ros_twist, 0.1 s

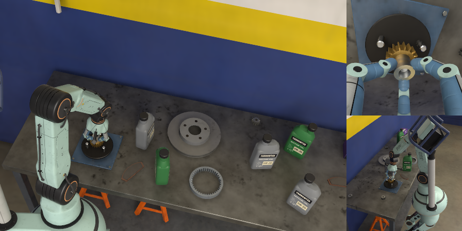R 295 -95 980, 10 14 -99, 53 83 17, 24, tips 0 -21 145, 17 10 146, -18 10 146. Base. Camera -780 -328 2534, 61 -6 -79, 0 -100 7

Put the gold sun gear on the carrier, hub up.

twist: {linear: {x: 0.000, y: 0.000, z: -0.022}, angular: {x: 0.00, y: 0.00, z: 0.00}}
gripper: {position: 0.009}
thumb: {thumb_x: 0.000, thumb_y: 0.000, thumb_z: 0.000}
index: {index_x: 0.000, index_y: 0.000, index_z: 0.000}
middle: {middle_x: 0.000, middle_y: 0.000, middle_z: 0.000}
cmd_vel: {linear: {x: 0.000, y: 0.000}, angular: {z: 0.00}}
